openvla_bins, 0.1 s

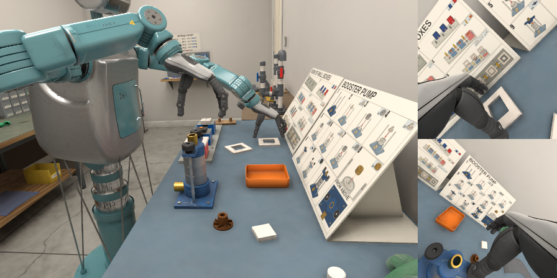R -19 -67 652, 7 95 30, 95 3 -30, 89, tips 15 -5 124, 21 99 125, 4 99 125. L 241 -18 1099, 9 93 36, -99 4 14, 94, tips 15 8 124, 21 -102 126, 4 -101 126. Base. Camera 382, -7 -95 -31

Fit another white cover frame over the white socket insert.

123 140 115 128 130 128 237 128 128 128 128 128 128 128 128 128 128 128 128 128 128 128 250 128 128 128 128 128 128 128 128 128 128 128 128
